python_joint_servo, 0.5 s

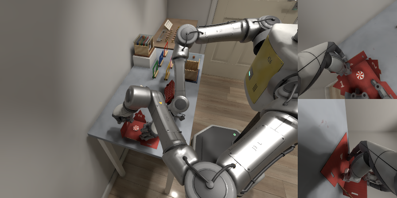R joints 94 5 -114 91 8 -52 60, 586 270 12, 77 -4 -64, 7 100 2, 31, tips 13 17 134, 16 80 135, 7 47 79, -11 44 70. L joints 59 65 -62 113 56 -72 61, 662 270 71, -14 1 -99, -99 5 14, 0, tips 20 -51 121, 19 -65 122, 7 -48 68, -11 -45 61. Torso joints 633. Base. Camera 432 631 678, 21 -64 -74, -96 -27 -4
right.servo_j([1.649, 0.082, -1.992, 1.587, 0.133, -0.904, 1.039])
right.gripper.move(0.031)
right.move_thumb(0.013, 0.017, 0.134)
right.move_index(0.016, 0.080, 0.135)
right.move_middle(0.007, 0.047, 0.079)
right.move_ring(-0.011, 0.044, 0.070)
left.servo_j([1.032, 1.132, -1.080, 1.977, 0.981, -1.250, 1.067])
left.gripper.move(0.000)
left.move_thumb(0.020, -0.051, 0.121)
left.move_index(0.019, -0.065, 0.122)
left.move_middle(0.007, -0.048, 0.068)
left.move_ring(-0.011, -0.045, 0.061)
torso.move(0.633)
base.move(0.000, 0.000, 0.000)

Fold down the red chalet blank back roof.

right.servo_j([1.663, 0.082, -1.981, 1.588, 0.153, -0.901, 1.029])
right.move_index(0.016, 0.083, 0.135)
right.move_middle(0.006, 0.047, 0.079)
right.move_ring(-0.011, 0.044, 0.069)
left.servo_j([1.019, 1.143, -1.080, 2.001, 0.973, -1.252, 1.080])
left.move_thumb(0.020, -0.055, 0.119)
left.move_index(0.019, -0.061, 0.121)
left.move_ring(-0.011, -0.046, 0.061)
